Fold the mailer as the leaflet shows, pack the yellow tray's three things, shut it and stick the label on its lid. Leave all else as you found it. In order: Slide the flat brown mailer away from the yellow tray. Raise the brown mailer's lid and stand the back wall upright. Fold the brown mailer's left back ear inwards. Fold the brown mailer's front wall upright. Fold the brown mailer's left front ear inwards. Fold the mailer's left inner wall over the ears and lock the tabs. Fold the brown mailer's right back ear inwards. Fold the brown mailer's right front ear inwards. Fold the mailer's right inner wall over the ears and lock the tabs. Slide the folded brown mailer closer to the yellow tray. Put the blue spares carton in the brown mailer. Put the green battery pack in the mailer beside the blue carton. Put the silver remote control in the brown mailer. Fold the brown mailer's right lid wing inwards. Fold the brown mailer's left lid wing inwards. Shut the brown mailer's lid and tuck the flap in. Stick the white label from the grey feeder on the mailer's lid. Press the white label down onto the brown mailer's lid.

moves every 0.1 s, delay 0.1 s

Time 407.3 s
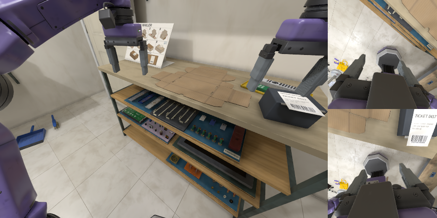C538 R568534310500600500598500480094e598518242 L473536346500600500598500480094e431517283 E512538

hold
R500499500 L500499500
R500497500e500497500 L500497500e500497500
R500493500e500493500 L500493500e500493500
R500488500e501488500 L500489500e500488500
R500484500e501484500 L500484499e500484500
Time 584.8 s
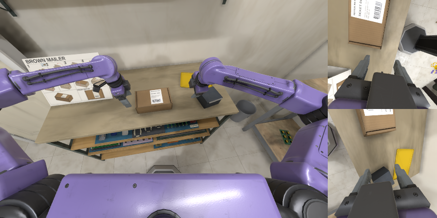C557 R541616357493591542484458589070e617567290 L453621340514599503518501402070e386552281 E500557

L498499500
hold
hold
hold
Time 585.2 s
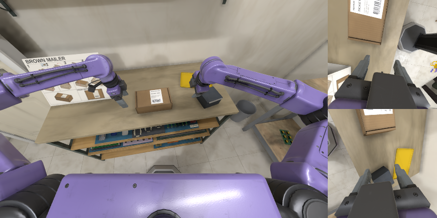C557 R541616357493591542484458589070e616567289 L451620339514599503517500401070e385552279 E500557

hold
hold
hold
hold
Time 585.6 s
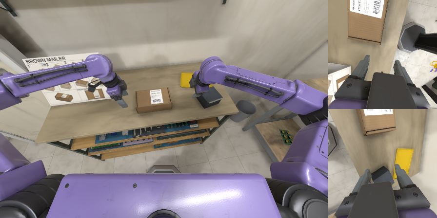C557 R541616357493591542484458589070e617567289 L451620339514599502517500402070e385552279 E500557

hold
hold
hold
hold
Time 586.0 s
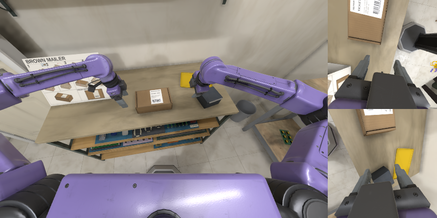C557 R541616357493591542484458589070e617567289 L451620339514599502517500402070e385552279 E500557

hold
hold
hold
hold
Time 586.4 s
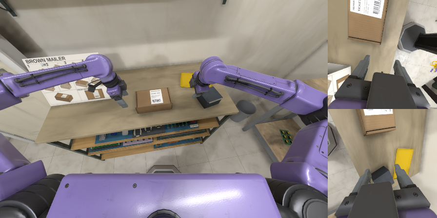C557 R541616357493591542484458589070e617567289 L451620339514599502517500402070e385552279 E500557

done
